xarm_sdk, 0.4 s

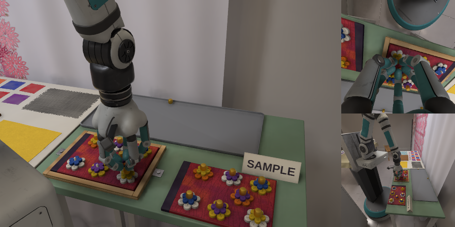R 381 48 57, 0 0 -100, 27 96 0, 15, tips 0 -16 146, 16 -5 146, 9 13 146, -9 12 146, -14 -4 146. Base. Camera 65 -366 491, 63 56 -53, 65 -76 -3
arm.set_servo_cartesian([380.5, 48.5, 56.7, -179.9, -0.1, 164.1])
arm.set_gripper_position(80)
arm.move_thumb(0.0, -16.1, 145.8)
arm.move_index(15.6, -4.8, 145.8)
arm.move_middle(9.3, 12.5, 145.8)
arm.move_ring(-8.7, 11.7, 145.7)
arm.move_little(-13.9, -4.2, 145.7)
base.move(0.0, 0.0, 0.0)

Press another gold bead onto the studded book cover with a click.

arm.set_servo_cartesian([420.3, 119.2, 92.7, -179.9, -0.1, 164.1])
arm.set_gripper_position(122)
arm.move_thumb(0.0, -19.6, 146.5)
arm.move_index(19.0, -6.3, 146.7)
arm.move_middle(10.7, 15.0, 146.1)
arm.move_ring(-11.7, 15.7, 145.7)
arm.move_little(-18.2, -6.4, 146.4)
base.move(-0.2, 0.0, 0.0)
